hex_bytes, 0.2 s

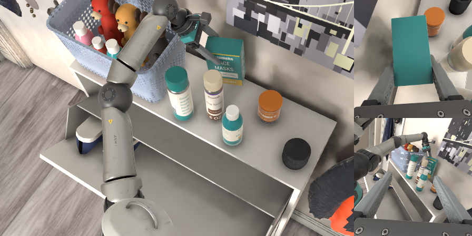R 76 922 87, -38 11 92, 90 -17 40, 80. L 2 1077 744, 59 80 -11, -25 6 -97, 54. Camera 2555, -10 89 44, 99 11 0

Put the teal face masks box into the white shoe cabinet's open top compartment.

80080080180080080000094F86468C7DF8CE9895B8
